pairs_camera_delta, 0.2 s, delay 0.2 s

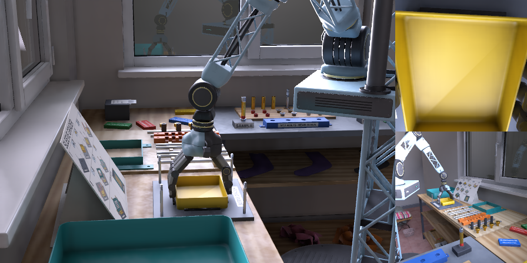R 5 161 1549, -5 96 29, -100 -2 -9, 138, tips 0 -83 176, 30 78 178, 0 78 178, -30 78 178. Base. Camera 627, 0 -96 -28

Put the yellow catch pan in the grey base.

position x=+0 y=+0 z=+0 grip=+12 thumb thumb_x=+0 thumb_y=-7 thumb_z=+0 index index_x=+0 index_y=+7 index_z=+0 middle middle_x=+0 middle_y=+7 middle_z=+0 ring ring_x=+0 ring_y=+8 ring_z=+0 | base forward=+0 left=+0 turn_left=+0.0
